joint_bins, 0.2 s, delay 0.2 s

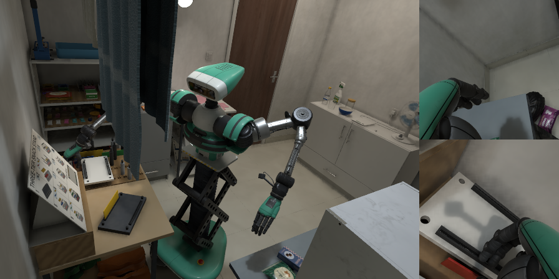R joints 95 71 -119 80 70 -37 46, 533 -500 79, -6 3 -100, 93 -37 -7, 18, tips 15 31 124, 23 63 125, 6 64 126, -10 40 66, -21 39 60. L joints 64 147 -100 135 109 -22 -29, 172 482 151, -5 0 -100, -100 -1 5, 96, tips 15 12 123, 21 -106 124, 4 -106 125, -13 -107 122, -28 -104 102. Torso joints 314. Base. Camera 1067 786 1014, -71 -52 -47, -64 76 13

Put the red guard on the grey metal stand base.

128 127 128 127 129 128 127 49 128 128 128 128 128 128 128 128 128 128 128 128 128 128 128 128 128 128 128 128 128 128 255 128 128 128 128 128 128 128 128 128 128 128 128 128 128 128 128 128 128 128
